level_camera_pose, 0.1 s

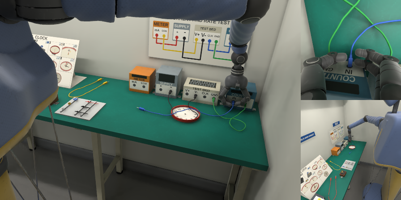R 465 618 1123, 8 100 -2, -96 8 28, 19, tips 0 -21 159, 15 20 160, -15 20 160. Base. Camera 660, 2 47 88, 100 -4 0
R616655531508600498404508528019t500500500i500500500m500500500 B500500500

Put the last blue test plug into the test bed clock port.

R616653530508600498404508528024t500496500i500503500m500503500
